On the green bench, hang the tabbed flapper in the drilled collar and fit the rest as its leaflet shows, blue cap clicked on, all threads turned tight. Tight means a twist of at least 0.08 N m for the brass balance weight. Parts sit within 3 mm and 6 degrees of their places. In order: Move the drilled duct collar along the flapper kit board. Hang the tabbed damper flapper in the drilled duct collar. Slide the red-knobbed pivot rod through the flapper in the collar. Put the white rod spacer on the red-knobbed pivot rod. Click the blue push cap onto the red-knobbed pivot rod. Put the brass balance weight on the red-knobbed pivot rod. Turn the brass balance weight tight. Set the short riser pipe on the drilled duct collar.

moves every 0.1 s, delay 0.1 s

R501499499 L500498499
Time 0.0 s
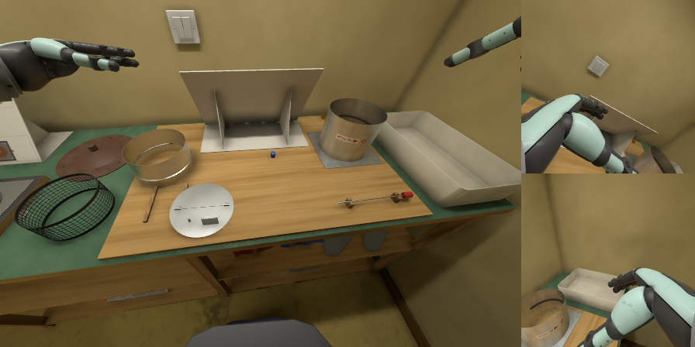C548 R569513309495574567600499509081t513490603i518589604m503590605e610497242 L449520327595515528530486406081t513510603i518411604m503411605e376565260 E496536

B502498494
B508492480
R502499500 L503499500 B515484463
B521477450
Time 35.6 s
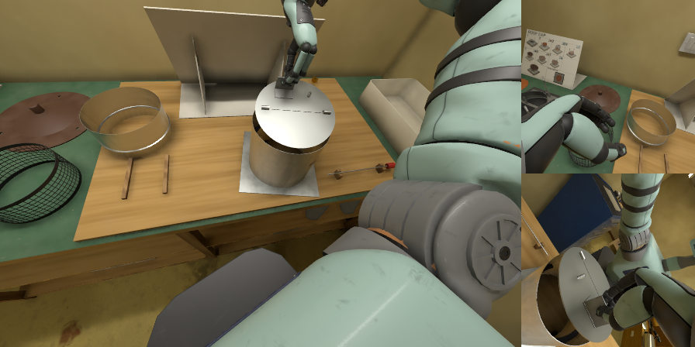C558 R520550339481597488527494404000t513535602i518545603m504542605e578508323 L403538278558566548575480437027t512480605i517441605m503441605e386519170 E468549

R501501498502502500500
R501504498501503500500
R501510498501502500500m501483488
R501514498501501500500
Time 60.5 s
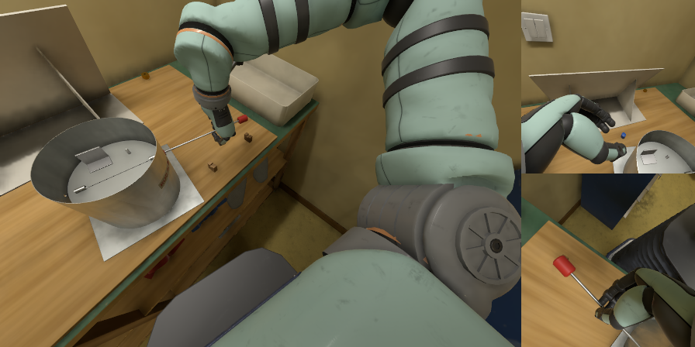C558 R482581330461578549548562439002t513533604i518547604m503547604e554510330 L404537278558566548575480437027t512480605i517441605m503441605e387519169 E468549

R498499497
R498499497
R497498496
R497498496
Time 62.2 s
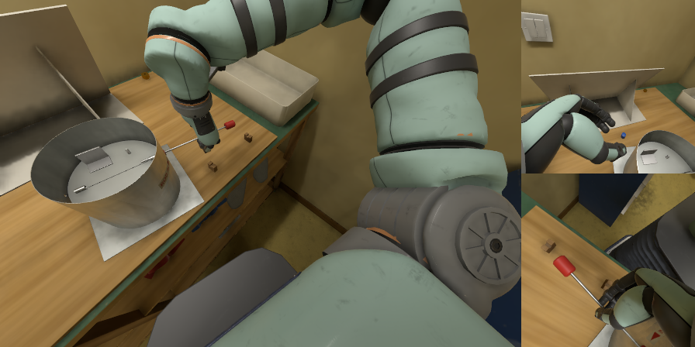C558 R473581323461578549548563439002t513533604i518547604m503547604e544510330 L404537278558566548575480437027t512480605i517441605m503441605e387519170 E468549

R490499491
R490498490
R490498490e486498497
R490498491e486497496
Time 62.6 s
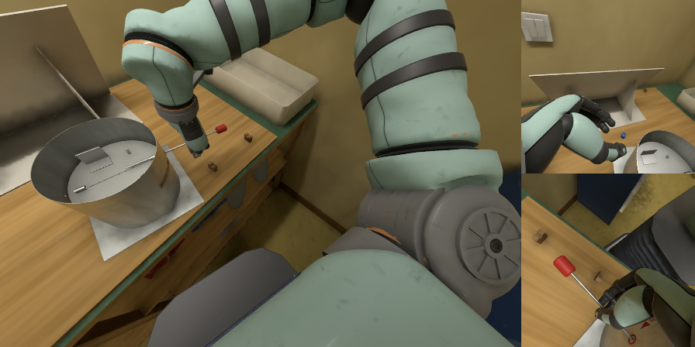C558 R468582320461578549548563439002t513533604i518547604m503547604e538509329 L404537278558566548575480437027t512480605i517441605m503441605e387519169 E468549

R490499490
R490499490
R491498492
R493499493
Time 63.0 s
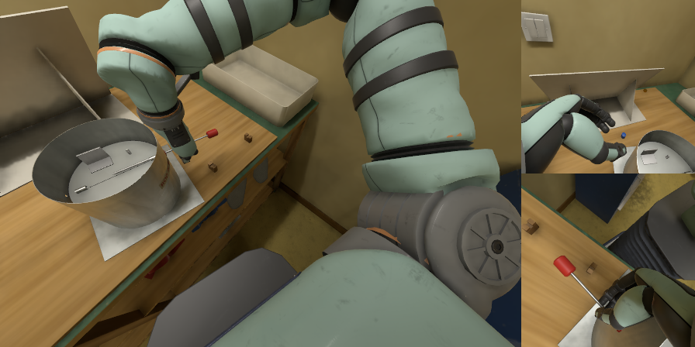C558 R464582316461578549548563439002t513533604i518547604m503547604e533509328 L403538278558566548575480437027t512480605i517441605m503441605e387519170 E468549

R495498495
R497498496
hold
hold
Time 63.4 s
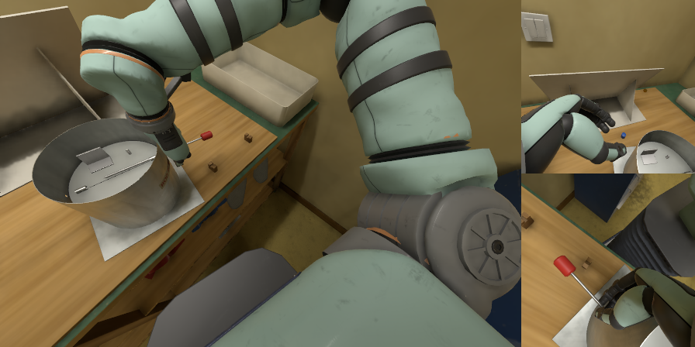C558 R461582314461578549548563439002t513533604i518547604m503547604e530509327 L404538278558566548575480437027t512480605i517441605m503441605e387519170 E468549

R502499500t500502499
Rm501499500
Rt500501500
Rm500499500
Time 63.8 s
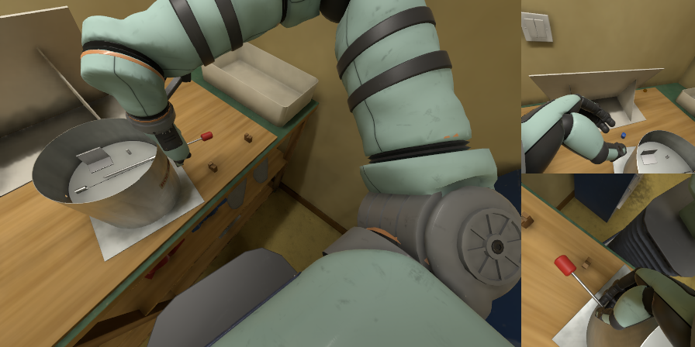C558 R461582314460578549548563439001t513533603i518547604m504547605e530509327 L404538278558566548575480437027t512480605i517441605m503441605e387519170 E468549

Rt500499500i500501500m499501500
Rt500498500i500502500m499502500
Rt500497500i500503500m500503500
Rt500497500i500503500m500503500
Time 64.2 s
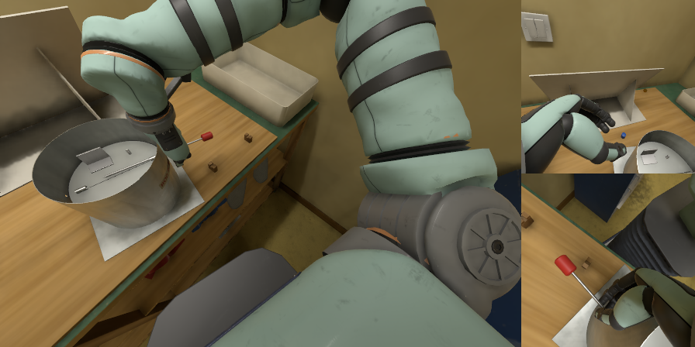C558 R461582314460578549548563439004t513532604i518549604m503548605e530509327 L404538278558566548575480437027t512480605i517441605m503441605e387519170 E468549

Rt500496500m500503500
Rt500496500m500503500
Rt500497501i500501501
Rt500498501i500501501
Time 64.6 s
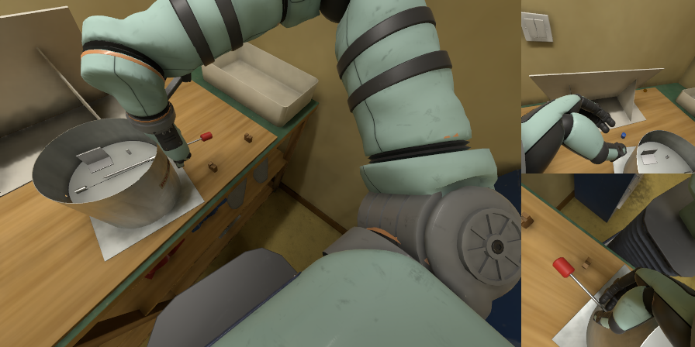C558 R461582314460578549548563439012t513527604i518551604m503552605e530509327 L404538278558566548575480437027t512480605i517441605m503441605e387519170 E468549

Rt500498501i500501501
Ri500501500
R502498499t500497500i500503500m500503500
R503496498t500492500i500508500m500508501
R505493498499500500500t500492500i500509500m500509501
R510489498498499501500i500506500
R515487499496497502500t500499500i500501500m501500500
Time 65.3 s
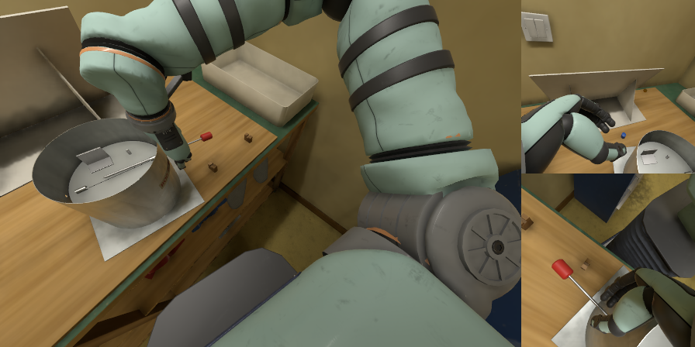C558 R463580314460578548548562438029t512519605i518560605m503560606e533508327 L404538278558566548575480437027t512480605i517441605m503441605e387519170 E468549

R521486504491494503500t500499500i500501500m500500499
R525487510486491505500
R527491516481489507500m500501500
R526496520478488509500
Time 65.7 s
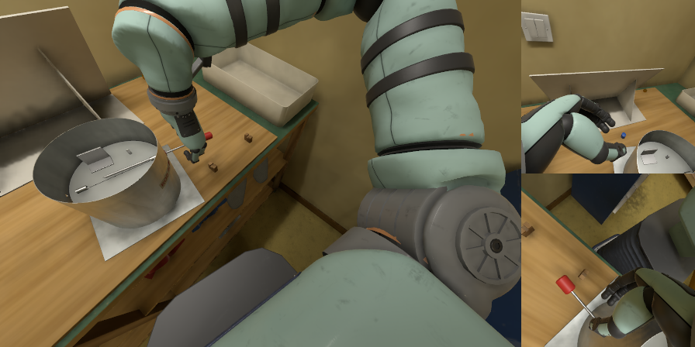C558 R471575316451582530551555434031t512518605i518561605m503561605e551512331 L404538278558566548575480437027t512480605i517441605m503441605e387519170 E468549

R523500522478488510500i500499500
R520503522478489511500
R516506521480490511500
R511507518483491511500
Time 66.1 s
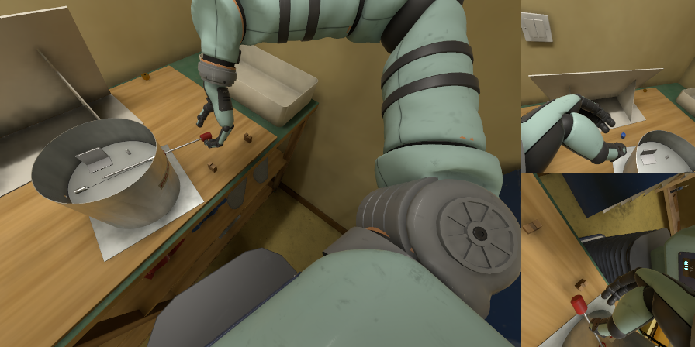C558 R480575324436576493555540427031t512518605i518561605m504561605e565522333 L403538278558566548575480437027t512480605i517441605m503441605e386519169 E468549

R507505513487494508500
R504503508492497505500
hold
hold
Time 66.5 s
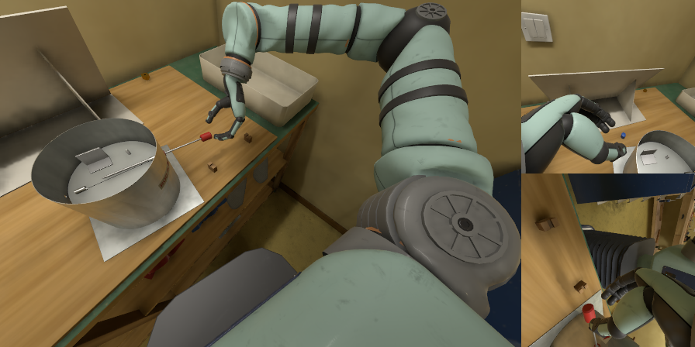C558 R482577329430567476557534425031t512518605i518561605m504561605e567527334 L403538278558566548575480437027t512480605i517441605m503441605e386519169 E468549

hold
hold
R499500499500499501500
R498502499t500504500i500497500m500497500
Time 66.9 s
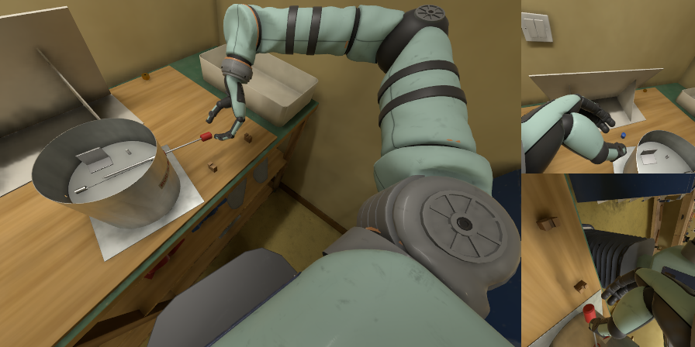C558 R482577329429567476557534425031t512518605i518561605m504561605e567527334 L403538278558566548575480437027t512480605i517441605m503441605e387519170 E468549

R496504498499500501500i500499500m500499500
R495506497499500502500t501505499i500498499m500499499
R494508497499500502500t500501500i500499500m500499500
R494508497498499502500t500503499i500498500m500498500
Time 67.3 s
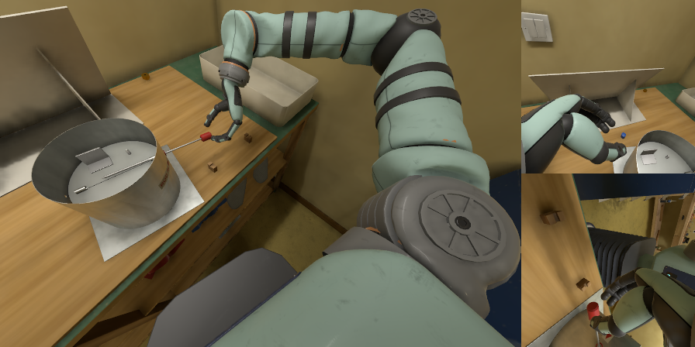C558 R480580328428565475557534425026t512521605i518559605m504560605e565529335 L403538278558566548575480437027t512480605i517441605m503441605e387519169 E468549

R495506497t500501500i500500501
R497504498499500501500t500504500i500496500m500495500
R498501498500500501500i500495500m500495500
Rt500503500i500494500m500495500
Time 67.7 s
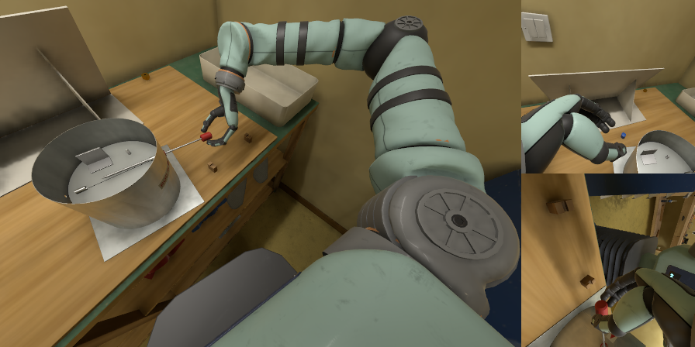C558 R478583327427563473557533425021t513524604i518557605m504557605e563531336 L403538278558566548575480437027t512480605i517441605m503441605e387519169 E468549

R501499499t500504500i500495500m500495500
Rt500499500i500495500m500495500
Rt500501500i500498500m500499500
Rt500504499i500498499m500500499
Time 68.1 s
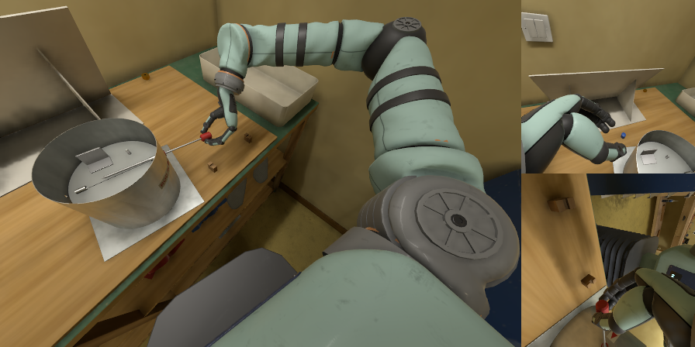C558 R477583327427562473557534425014t513525605i518552606m504552606e563531336 L403538278558566548575480437027t512480605i517441605m503441605e387519169 E468549

hold
Rt501506498i500497499m500499499
R501497499t501505499m500498500
R501496499
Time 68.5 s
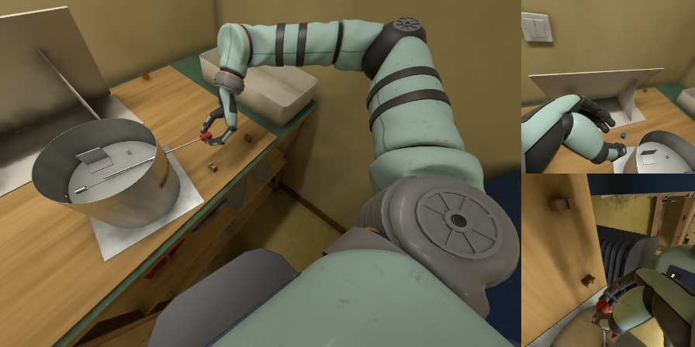C558 R477583327427563473557534425014t513526604i518552605m503552605e563531336 L403538278558566548575480437027t512480605i517441605m503441605e387519169 E468549

R501496499
R501495499
R501495499
hold
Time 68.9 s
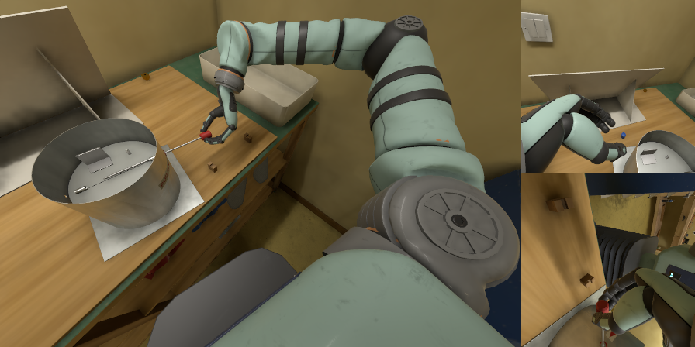C558 R477582327427562473557534425014t513525605i518551605m503552606e563531336 L403538278558566548575480437027t512480605i517441605m503441605e387519169 E468549

R501498499
hold
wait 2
R500499498
R499499496
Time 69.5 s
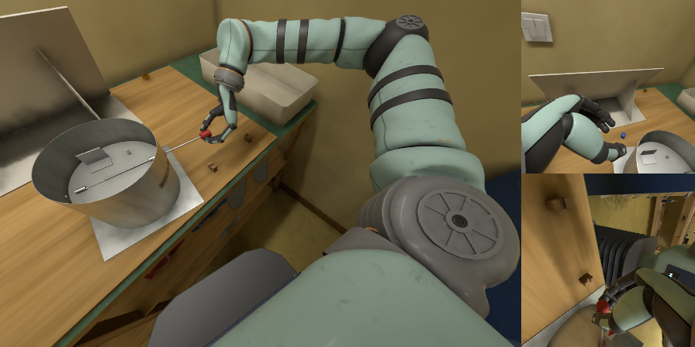C558 R477581327427563473557534425014t513525605i518551605m503552606e563531336 L403538278558566548575480437027t512480605i517441605m503441605e387519169 E468549

R497499495
R496498495
R495498495
R494499494
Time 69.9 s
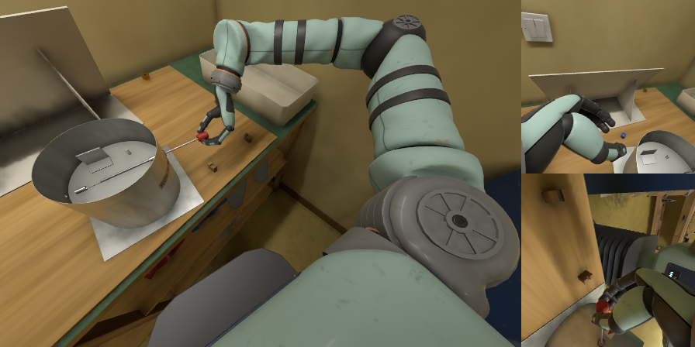C558 R476581325427563473557534425014t513525605i518551605m503552606e562531336 L403538278558566548575480437027t512480605i517441605m503441605e387519169 E468549

R494499494
R494498494e492499501
R494498493e492499501
R495499493e493501501
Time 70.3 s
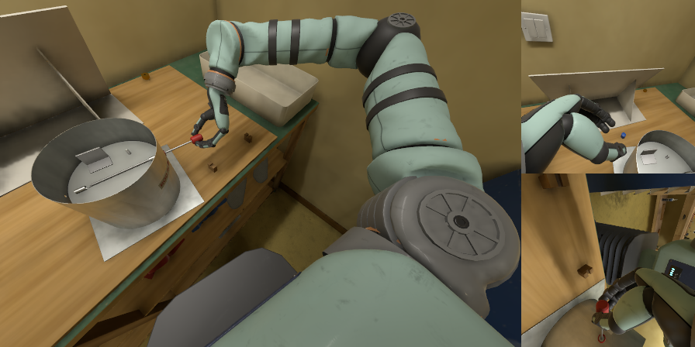C558 R473581323427563473557534425014t513525605i518551605m503552606e560530336 L404537278558566548575480437027t512480605i517441605m503441605e387519169 E468549

R495499494e493501501
R494498494e492501501
R494499494e492502501
R494499494e494499500
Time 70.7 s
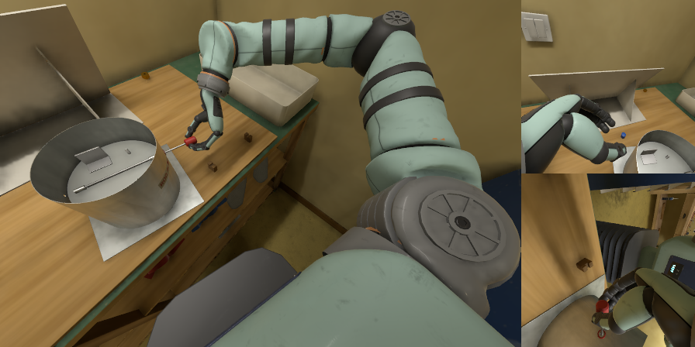C558 R470581320427563473557534425014t513525605i518551605m503552606e558530336 L404537278558566548575480437027t512480605i517441605m503441605e387519169 E468549

R495499494e492502501
R495498494e493502501
R494499494e492502501
R494498494e494500500
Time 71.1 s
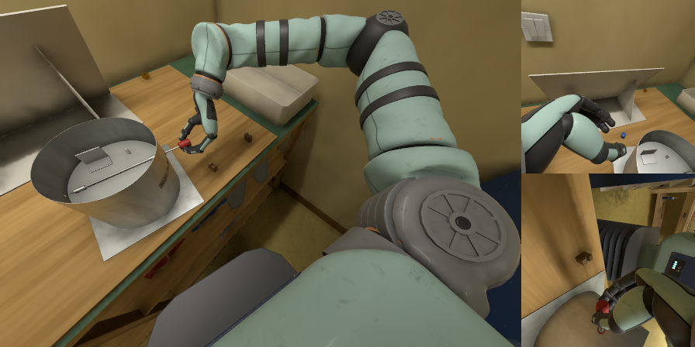C558 R466581318427563473557534425014t513525605i518551605m503552606e554530336 L404537278558566548575480437027t512480605i517441605m503441605e387519169 E468549

R496498495
R498499496
R499499497
hold
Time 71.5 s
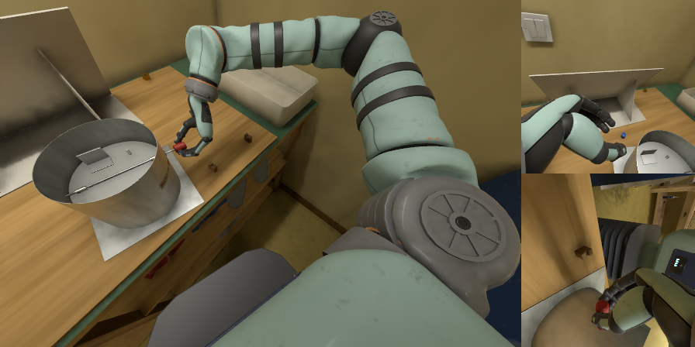C558 R465582317427563473557534425014t513525605i518551605m503552606e553531337 L403538278558566548575480437027t512480605i517441605m503441605e387519170 E468549

hold
hold
R500499499
R499499498
R498499497
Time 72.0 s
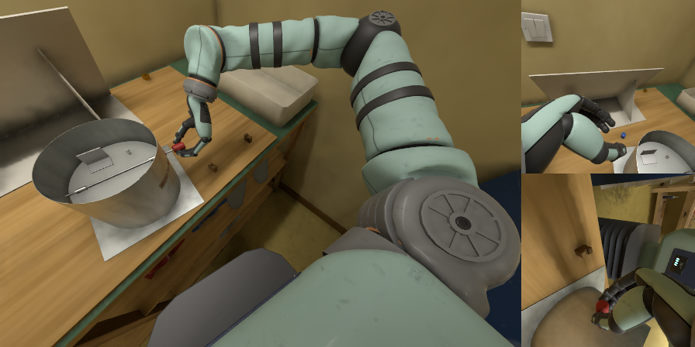C558 R464582316427563473557534425014t513525605i518551605m503552606e552531337 L403538278558566548575480437027t512480605i517441605m503441605e387519170 E468549

R497498496
R496498495
R495498495t499503499i500498499
R495499495t500501500i500499500m500499500
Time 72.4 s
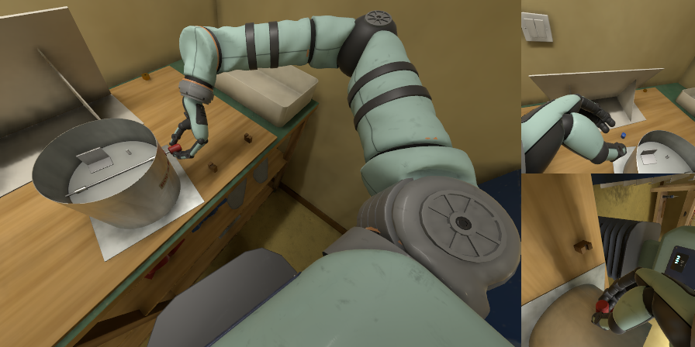C558 R462582314427563473557534425014t513525605i518551605m503552606e550531337 L403538278558566548575480437027t512480605i517441605m503441605e387519169 E468549

R497499496t500499500i500501500m500501500
R499498498t500499500i500502500m500502500
R500498499t500498500i500502500m500503500
Rt500497500i500503500m500503500
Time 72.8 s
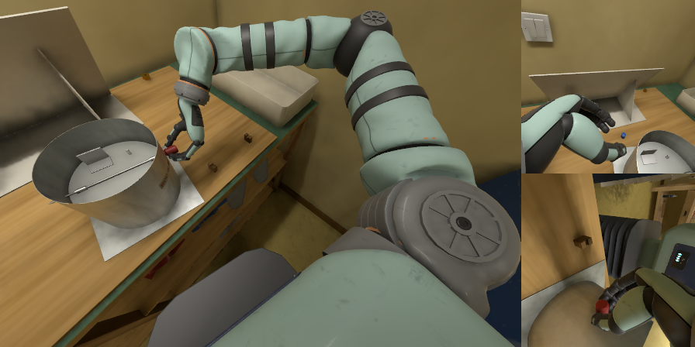C558 R460582314427563473557534425016t513524605i518553605m503553606e549531337 L403538278558566548575480437027t512480605i517441605m503441605e387519169 E468549

R502498500t500494500i500506500m500507500
R505496501i500507500m500507500
R508494502
R510492503m500502500
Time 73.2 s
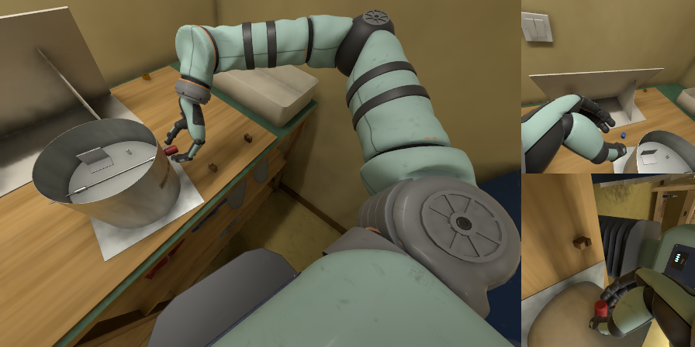C558 R462581314427563473557534425028t513519605i518559606m503560606e550531337 L403538278558566548575480437027t512480605i517441605m503441605e387519169 E468549

R510492503
R508494502
R506496501
R503497501
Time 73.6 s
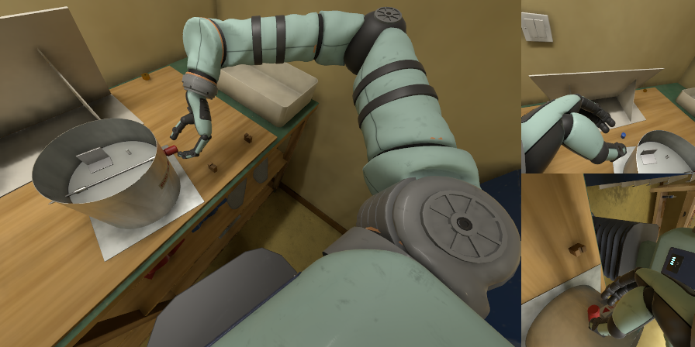C558 R465579315427562473557534425030t513518605i518561606m503561606e553530337 L403538278558566548575480437027t512480605i517441605m503441605e387519169 E468549

hold
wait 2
Lt500501500i500499500m500501500
Lt500507501i499491502m500507497
Lt500518501i498481501m501520480
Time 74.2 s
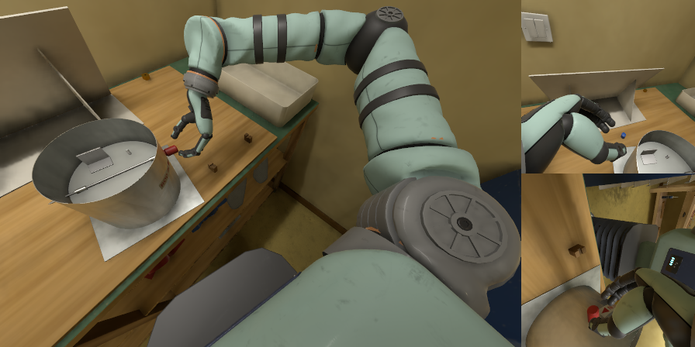C558 R465578316427563473557534425030t513518605i518561606m503561606e554529336 L403538278558566548575480437027t512480605i517441605m503441605e387519170 E468549

Lt500525499i496475498m502520468
Lt500523498i496479497m501513467
Lt500515497
Lt501507498m501502491
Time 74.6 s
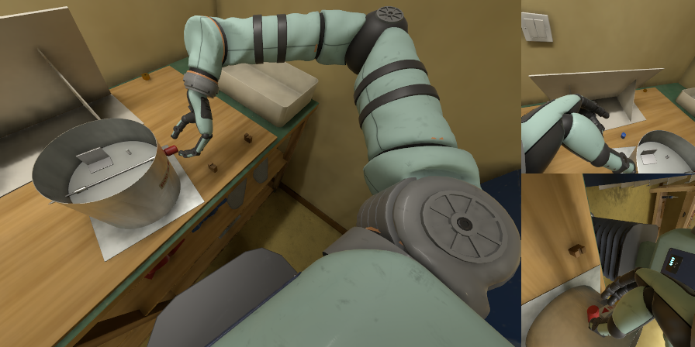C558 R465578316427563473557534425030t513518605i518561606m503561606e554529336 L403538278558566548575480437051t512503605i514416605m505463575e387519169 E468549

Lm500501495
Lm500500495
Lt500501500
E503499
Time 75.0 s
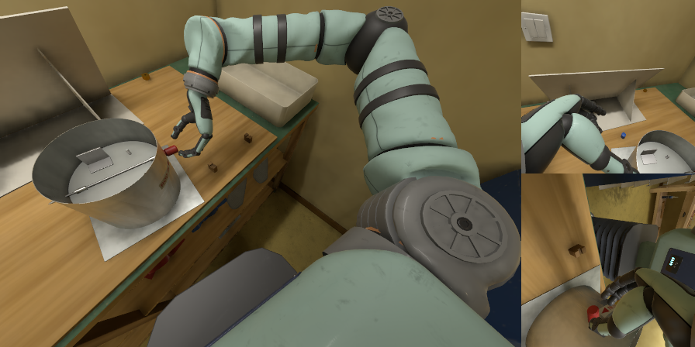C558 R465578316427563473557534425030t513518605i518561606m503561606e554529336 L403538278558566548575480437060t513510603i513411604m505464564e387519169 E468549

E519494
E547486
E579477
E609468
